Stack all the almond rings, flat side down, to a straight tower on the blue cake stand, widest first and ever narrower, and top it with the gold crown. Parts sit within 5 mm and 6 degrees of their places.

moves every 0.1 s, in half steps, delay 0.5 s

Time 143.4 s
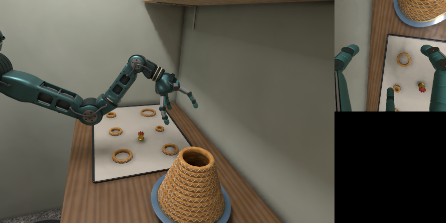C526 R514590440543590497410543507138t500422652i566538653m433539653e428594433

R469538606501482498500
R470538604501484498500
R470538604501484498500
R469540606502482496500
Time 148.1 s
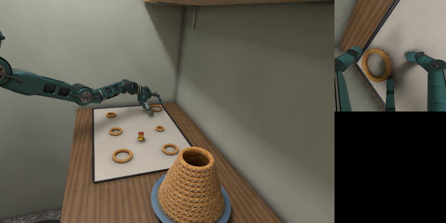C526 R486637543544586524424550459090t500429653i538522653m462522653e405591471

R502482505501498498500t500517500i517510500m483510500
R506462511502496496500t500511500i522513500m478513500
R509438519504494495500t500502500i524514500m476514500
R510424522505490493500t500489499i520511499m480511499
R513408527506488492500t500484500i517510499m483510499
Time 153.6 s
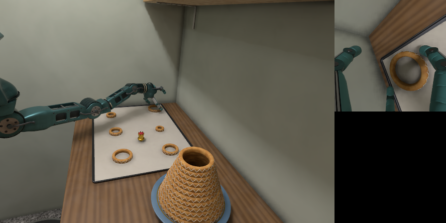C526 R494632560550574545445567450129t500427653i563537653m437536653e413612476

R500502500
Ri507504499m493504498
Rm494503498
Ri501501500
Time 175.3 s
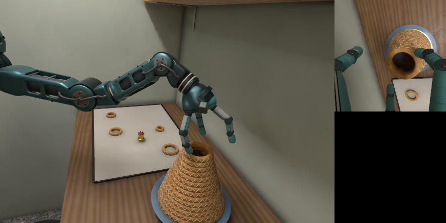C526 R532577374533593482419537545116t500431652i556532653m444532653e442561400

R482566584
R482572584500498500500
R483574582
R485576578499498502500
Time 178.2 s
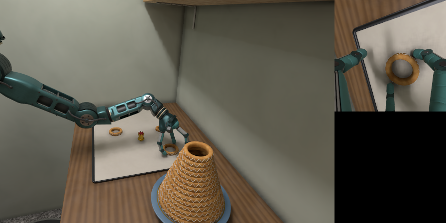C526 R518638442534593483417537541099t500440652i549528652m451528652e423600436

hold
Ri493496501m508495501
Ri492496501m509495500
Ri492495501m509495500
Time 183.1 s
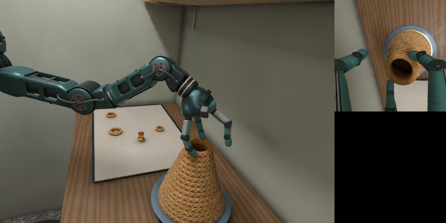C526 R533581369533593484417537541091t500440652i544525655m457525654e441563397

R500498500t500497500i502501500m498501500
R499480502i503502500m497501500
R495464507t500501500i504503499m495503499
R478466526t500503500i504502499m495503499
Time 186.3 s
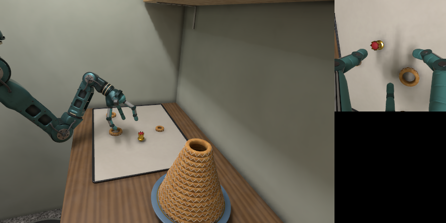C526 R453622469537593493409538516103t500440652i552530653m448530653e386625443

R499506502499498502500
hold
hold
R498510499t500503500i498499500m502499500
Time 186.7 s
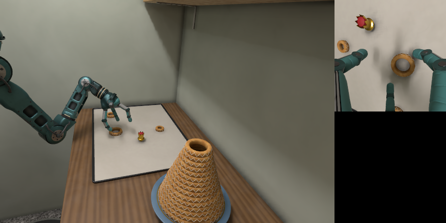C526 R447629476537593495408538513103t500440652i552530653m448530653e380627443

R498522499t500505500i496498500m504498500
R500530500501500498500t500505500
R502528501i496498500m504498500
R501524498t500502500
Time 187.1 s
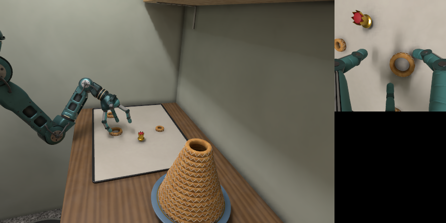C526 R447631477537593495408537512103t500440652i552530653m448530653e380627442

R501518498t500499500i498499500m503498500
Rt500507500i489494499m511494499
Rt500501500i500500499m499500500
Ri502501500m498501500
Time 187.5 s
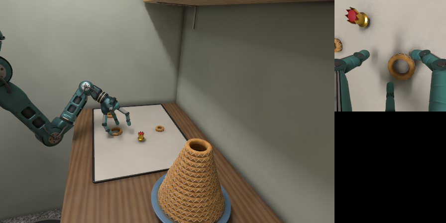C526 R446635477537593495408537512095t500444652i549528653m451528653e378628440

Rm495503500
Ri492495500m509495500
Ri494496501m506496501
Ri494496501m506497501
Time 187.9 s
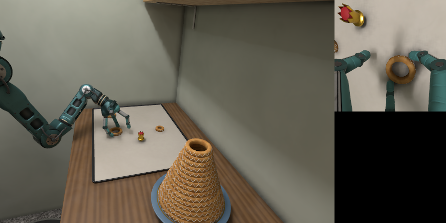C526 R447638477537593495408538512083t500448652i542524652m458524652e377629438

Ri495497501m505497501
Ri495497502m505497502
hold
Ri494497501m505497501
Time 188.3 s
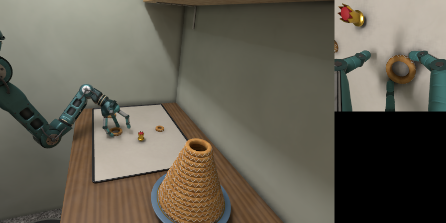C526 R447638477537593495408538512081t500446652i541523653m460523653e377629438

Ri493496500m507496500
hold
R500504500
hold
hold
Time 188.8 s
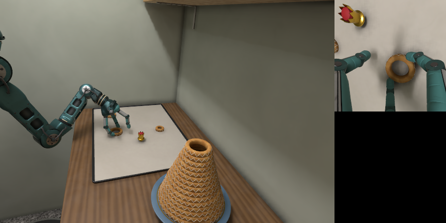C526 R447638477537593495408538512080t500446652i539523655m461523655e377629439

R500486500
R502466496
R512444486500502500500
R526436470500504500500
R540436450500506500500
R554440434500508500500
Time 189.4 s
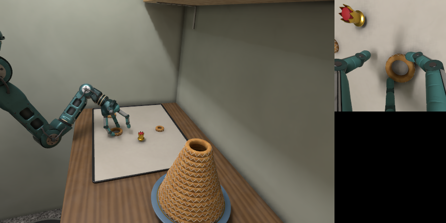C526 R447638477537593495408538512079t500446652i539522656m461522656e377629439

R559442427500510500500
R559440425500510500500
R559440427498510499500
R559440427498510499500
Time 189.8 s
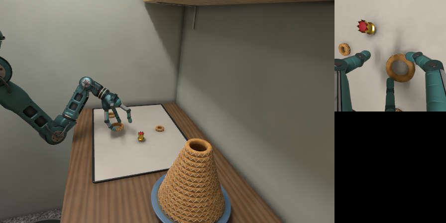C526 R451625471537593495408537514079t500446652i539522656m461522656e384626442

R559442427500510500500
R559442425500508500500
R559442425498508499500
R559442425499510497500
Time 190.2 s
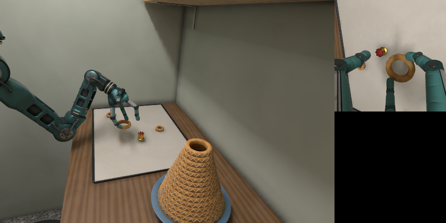C526 R462614458536593493409537520079t500446652i539522656m461522656e393622442

R559442427501510498500
R559444427500508500500
R559444425500508500500
R560446423501508498500
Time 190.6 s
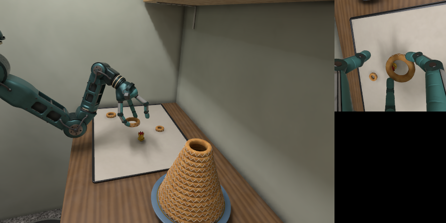C526 R474602442536593490411537525079t500446652i539522656m461522656e408614439

R560448423501508498500
R560450423498508499500
R560454423498508499500
R561458421501508498500
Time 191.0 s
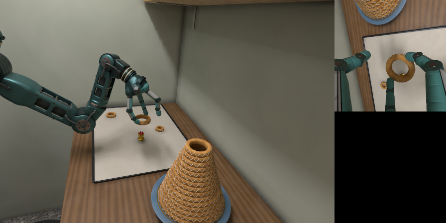C526 R488589425535593487413537532079t500446652i539522656m461522656e424601430

R564460418501506498500
R565464417499506497500
R567474417
R567484417501502498500
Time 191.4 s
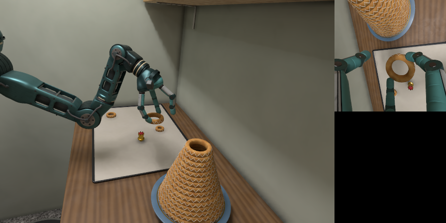C526 R501579409534593485414537536079t500446652i539522656m461522656e433589420

R567494417501502498500
R564500418
R558506429
R545508443
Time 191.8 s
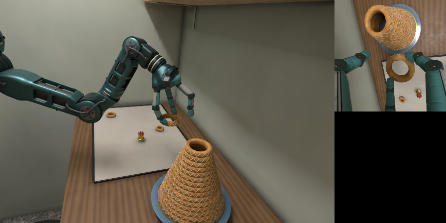C526 R514572391533593484416537540079t500446652i539522656m461522656e439576410

R530514465
R518518482
R509516495
R503506499
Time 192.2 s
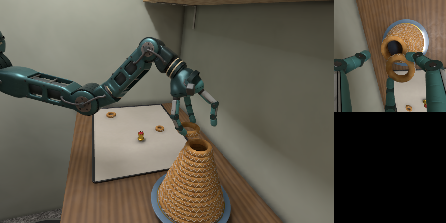C526 R527571375533593484417537541079t500446652i539522656m461522656e441563400

hold
hold
R499506502
R501514503
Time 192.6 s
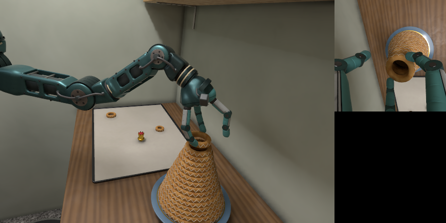C526 R532574369533593484417537541079t500446652i539522656m461522656e441559397

R502516501
R500512500
hold
hold
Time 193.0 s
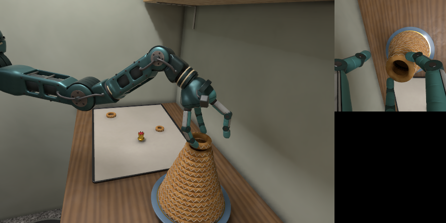C526 R532575369534593484417538541079t500446652i539522656m461522656e441560397

hold
Ri497498500m503498500
Ri499500500m500500501
Rt500499500i501500500m499500500
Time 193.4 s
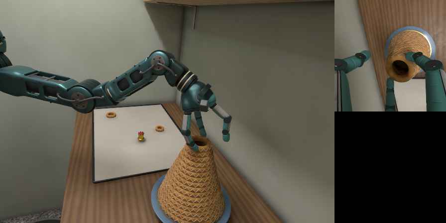C526 R532578369534593484417538541079t500446652i539522656m461522656e441562397

Rt500498500i502501500m499501500
Rt500497500m498501499
R500498500t500496500i503502499m497501499
R499482502t500492500i508504498m493504498
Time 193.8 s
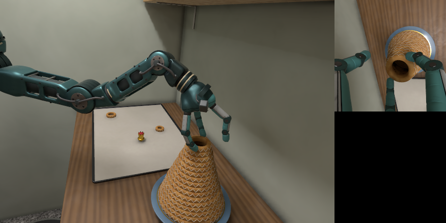C526 R532577369534593484417538541080t500446652i539523656m461523656e441562397

R497464507t500495500i508505497m492505497
R481462529500498500500t500499500i505503498m495503498
R465478553500496500500t500503500
R451504577499492502500t500504500i500500499m500500499
R442520588499492502500t500504500i499499499
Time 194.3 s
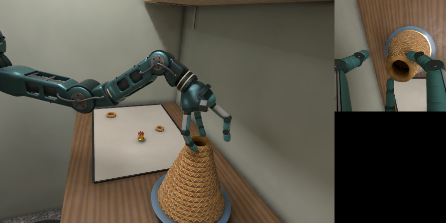C526 R532577369534593484417538541086t500443652i542524655m458524655e441562397

R437528595499492502500t500504500
R437530595500492500500t500504500
R437530593499492502500
R437530593501492503500t500501500
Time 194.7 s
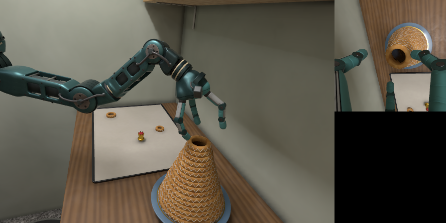C526 R526571379535593485416538539097t500441652i548528653m452528653e441567401

R439528596501490503500m501500500
R439530596501490503500
R437530595499492502500
R437532593500492500500
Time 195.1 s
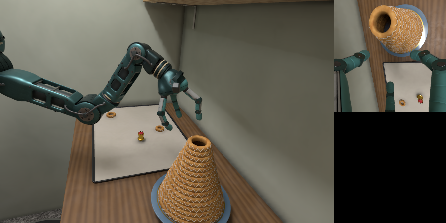C526 R515577396536592486414538534093t500445652i547527652m453527652e438579409

R437532593502490501500
R438532591501490503500
R440532592499490502500
R440532592499488502500
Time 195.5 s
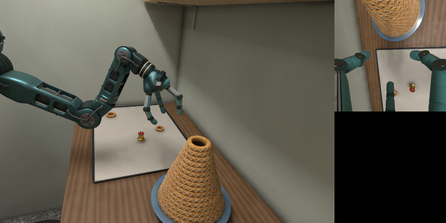C526 R500583417536593488412538528092t500446652i547527652m453527652e431593424

R440534592499488502500
R439534589500488500500
R439536589502488501500
R441536590502488501500
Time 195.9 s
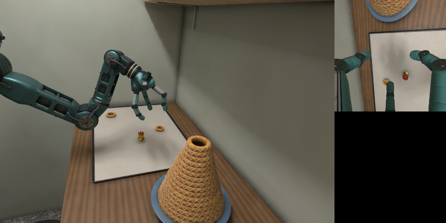C526 R488590437537593491410538522092t500446652i547527652m453527652e422602435

R441538590499488502500
R441538590499486502500
R441540590500486500500
R442540588502486501500
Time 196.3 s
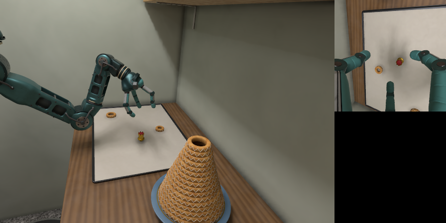C526 R475597455538592494409538514092t500446652i547527652m453527652e411608445

R439540589502486501500
R441540590500484500500
R441542590500484500500
R442540588500484500500
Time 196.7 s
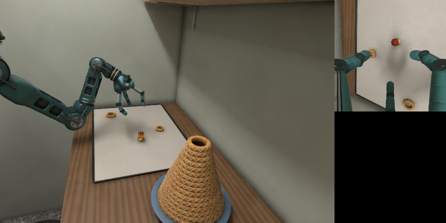C526 R463605474538593497408538505092t500446652i547527652m453527652e399614452

R442540588502486501500
R442542586501486503500
R442540586502484501500
R443538585500484500500
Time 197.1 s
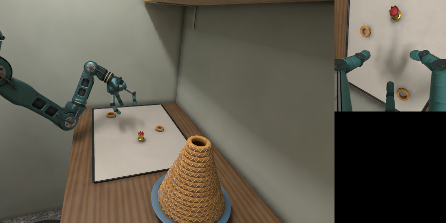C526 R452612491538593501408538496092t500446652i547527652m453527652e390616456

R450536574500486500500
R460532559502490501500
R474532537502494501500
R487528521502496501500
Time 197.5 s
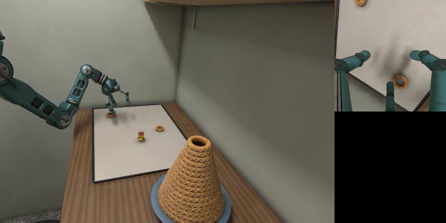C526 R438622511537593506408537485092t500446652i547527652m453527652e379618460

R494518508
hold
hold
hold
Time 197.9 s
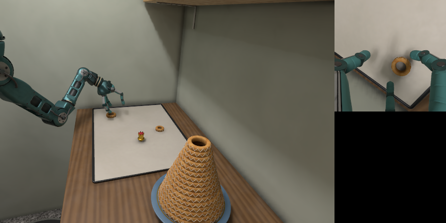C526 R429629524537593508410537479092t500446652i547527652m453527652e375617463

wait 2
R503500499
hold
R501500498
hold
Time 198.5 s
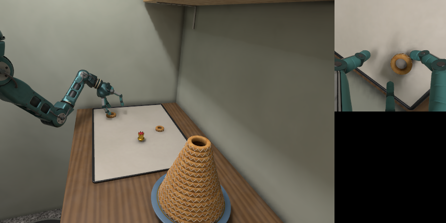C526 R429631525536593509410537478092t500446652i547527652m453527652e374618462

hold
R500510500t500503500i497499500m502499500
R500522500t500505500i495497500m504497500
R500528500t500505500
R500528500t500502500i498499500m502499500
R500524500t500507499i491495499m509495499
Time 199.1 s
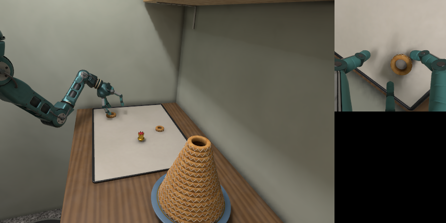C526 R429631525536593509410537478092t500446652i547527652m453527652e374618462

R500518500t500503500i497498500m503498500
Rt500509499i489494498m511493498
Rt500498501i504502501m497502501
hold
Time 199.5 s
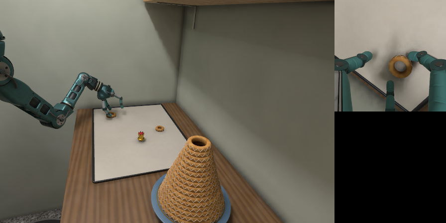C526 R429635525536593509410537478083t500450652i543525652m456525652e374619461

Rm494503501
Rt500498500
Ri492495500m508495500
Ri496498502m504498502
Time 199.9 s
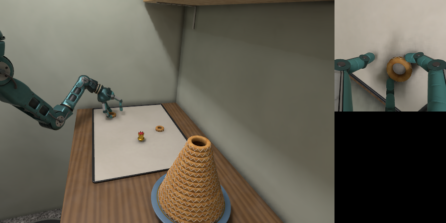C526 R429639525536593509410537478067t500457652i535520651m464521652e373620459

Ri496498502m504498502
Ri496497502m504497502
Ri494496501m506496501
Ri493496500m507496500
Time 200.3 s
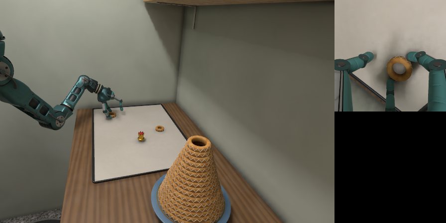C526 R429639525536593509410537478078t500452653i540523653m460523653e373620459

Ri492495499m508495499
hold
hold
hold
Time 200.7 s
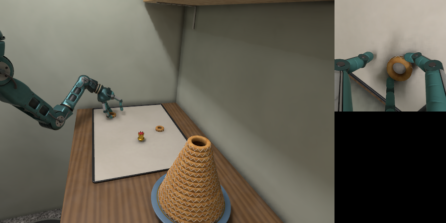C526 R429638525536593509410537478070t500452653i535520655m465520655e373620459

R501482498
R504460495
R515442480500504500500
R530438460498506499500
R548442438498510499500
R561446421500512500500
R566450415500514500500
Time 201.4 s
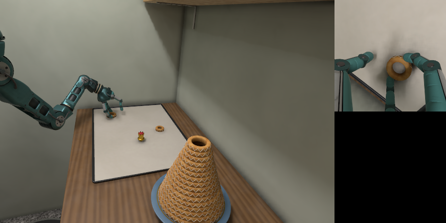C526 R429637525536593509410537478069t500452653i535520656m465520656e373620460

R566452415500514500500
R562452418500514500500
R562452418498514499500
R563450416498514499500
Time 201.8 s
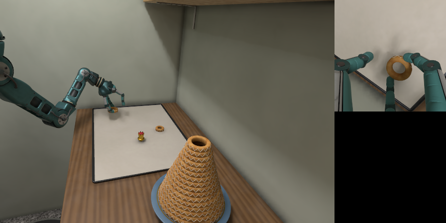C526 R436624515537593507409538483069t500452653i535520656m465520656e379618460

R564450414500514500500
R564452414500514500500
R565452417498514499500
R565450417498514499500
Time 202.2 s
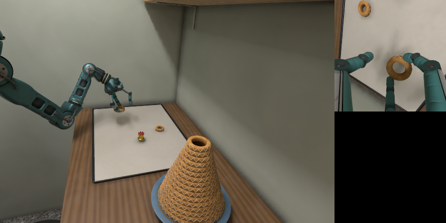C526 R450614498537593504408537492069t500452653i535520656m465520656e389616457

R563450416500514500500
R563452416500512500500
R563452416498512499500
R564452414499514497500
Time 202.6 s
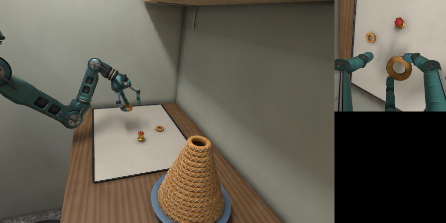C526 R461605482537593501407537500069t500452653i535520656m465520656e398613455

R562454413501514498500
R562456413500514500500
R562456413500512500500
R562456413500512500500
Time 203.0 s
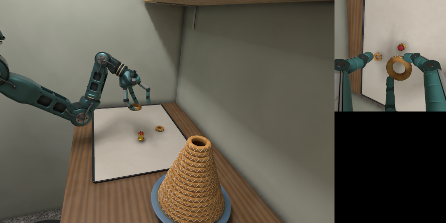C526 R476594462537593496408537509069t500452653i535520656m465520656e414604448

R561456411501512498500
R562460409499512497500
R562462409499512497500
R560464408500512500500
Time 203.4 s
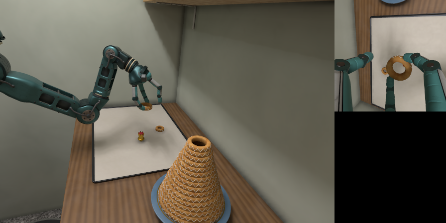C526 R488585446537593493409537517069t500452653i535520656m465520656e423597441

R558466407500512500500
R557472405499512497500
R557476400499510497500
R553484399501508498500
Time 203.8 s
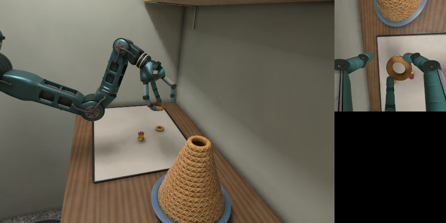C526 R502576425536593489411537526069t500452653i535520656m465520656e434584428

R551492398501508498500
R549498397499508497500
R546502400499508497500
R539504412
